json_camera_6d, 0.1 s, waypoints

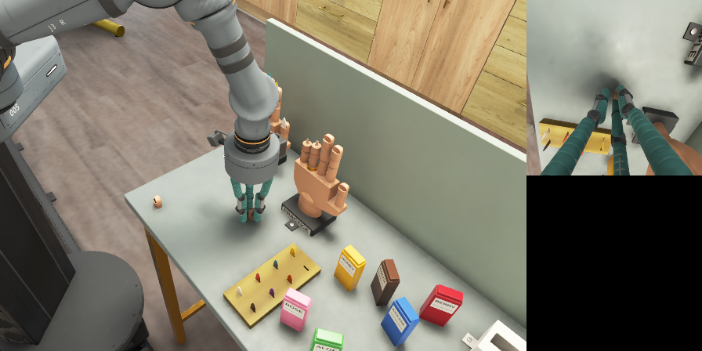R -29 80 845, -5 70 71, -11 -71 70, 19. Base. Camera 682, 4 -70 -71
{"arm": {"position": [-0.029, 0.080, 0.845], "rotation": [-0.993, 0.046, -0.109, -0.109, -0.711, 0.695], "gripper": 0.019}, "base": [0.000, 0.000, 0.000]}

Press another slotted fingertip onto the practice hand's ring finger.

{"arm": {"position": [-0.028, 0.073, 0.839], "rotation": [-0.993, 0.048, -0.110, -0.112, -0.710, 0.695], "gripper": 0.008}, "base": [0.000, 0.000, 0.000]}
